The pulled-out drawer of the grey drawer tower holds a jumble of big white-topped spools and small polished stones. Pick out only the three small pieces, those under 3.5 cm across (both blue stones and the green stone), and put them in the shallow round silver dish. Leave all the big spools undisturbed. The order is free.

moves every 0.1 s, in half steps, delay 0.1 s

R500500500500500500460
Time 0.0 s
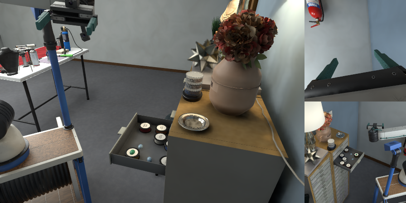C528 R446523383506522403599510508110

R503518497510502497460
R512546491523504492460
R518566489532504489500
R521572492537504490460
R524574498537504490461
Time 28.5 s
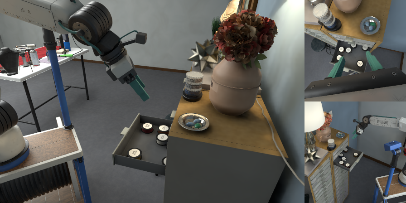C528 R494572388553584510515503401064

R450572551500524506500
R451574550500526506500
R457576547499526504500
R460578544499526504500
R463584541499526504500
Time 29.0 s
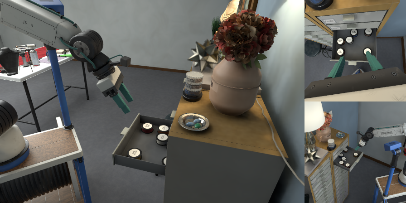C528 R481592401550587497491502400064

R468588536499524502500
R479590529499518502500
R487590522501514502500
R493574514500508500500
R500556508
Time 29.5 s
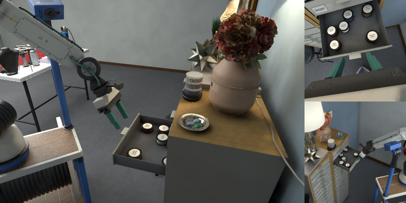C528 R475616410547588487473500404064

R505540503
R504528499
R501514498
hold
hold
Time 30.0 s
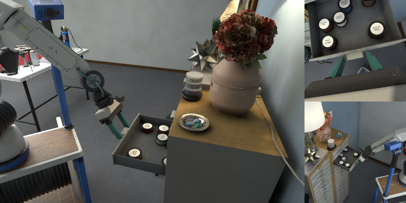C528 R476625410547587487473500404064

R500498500500500500478
hold
hold
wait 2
R498500501
R494500502
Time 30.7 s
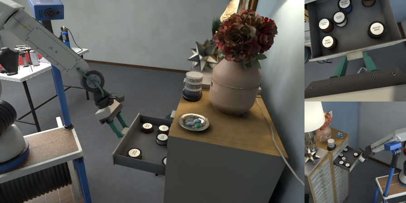C528 R476624410547587487473500404046

R490500503
R486500504
R486500504
R488500503
hold
